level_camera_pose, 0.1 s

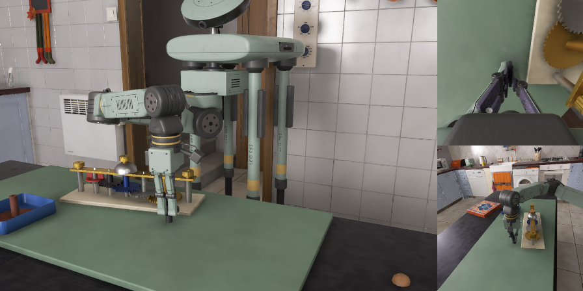R -117 342 812, 0 100 0, 25 0 97, 6. Base. Camera 395, 0 24 97, 100 0 0
R471586453500600500525500597006 B500500500

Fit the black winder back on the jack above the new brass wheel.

R471584453500600500525500597000
